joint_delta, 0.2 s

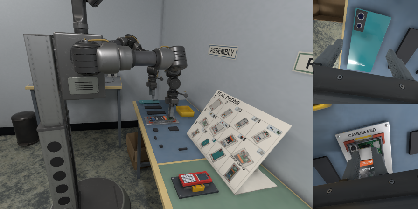R joints 92 -3 -115 73 -67 9 -5, 550 -21 47, 0 -1 -100, -13 -99 1, 25. L joints 101 37 -126 95 -59 7 -39, 538 328 64, 0 -1 -100, -10 -99 1, 88. Torso joints 755. Base. Camera 71 -947 500, 35 87 -35, 93 -35 6

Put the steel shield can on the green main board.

R493500498499506492499497 L500501500500500500499500 B500500500
